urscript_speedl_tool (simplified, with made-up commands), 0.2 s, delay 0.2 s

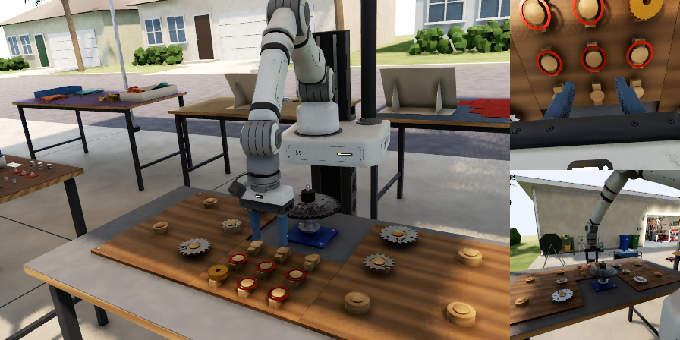R -6 436 828, 0 100 0, -83 0 56, 57. Base. Camera 514, -3 32 95, 100 9 0

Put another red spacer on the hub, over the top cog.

speedl(in_tool([0.016, 0.003, 0.026, 0.00, 0.00, 0.02]), a=5)
rq_move(123)
set_base([0.000, 0.000, 0.00])
